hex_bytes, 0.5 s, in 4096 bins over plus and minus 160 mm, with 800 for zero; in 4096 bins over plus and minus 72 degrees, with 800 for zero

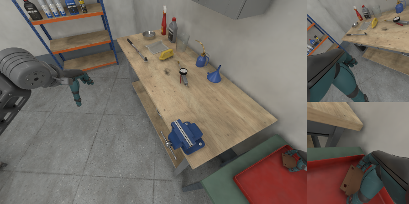R 758 750 158, 2 100 -1, 46 0 89, 75, tips 15 3 124, 24 93 126, 6 92 126, -10 43 56. L -280 380 343, 0 100 0, -7 0 -100, 96, tips 15 12 123, 21 -106 124, 4 -106 125, -13 -107 122. Base. Camera 777, 0 79 61, 100 0 0

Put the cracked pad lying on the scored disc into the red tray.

7FD8098418008008005FA800800800800800800800800800800800800800800800800800800000800800800800800800800800800800800800800800800
